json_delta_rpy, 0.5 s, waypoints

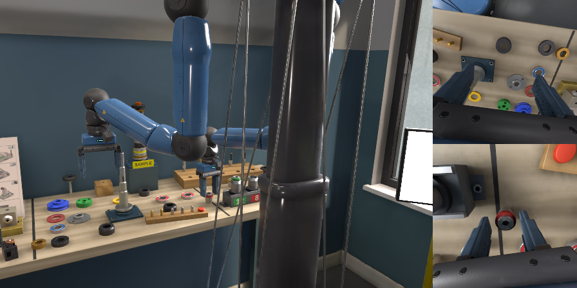R 370 14 46, 0 0 -100, -19 98 0, 47. L 290 424 203, 0 0 -100, 0 100 0, 94. Base. Camera -784 538 548, 88 -42 -24, -43 -90 2

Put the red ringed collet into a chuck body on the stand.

{"right": {"position": {"x": -0.2, "y": -0.5, "z": -6.3}, "grip": 0.07}, "left": {"position": {"x": -0.1, "y": 0.0, "z": 0.0}}, "base": {"forward": 0.0, "left": 0.1, "turn_left": 0.0}}
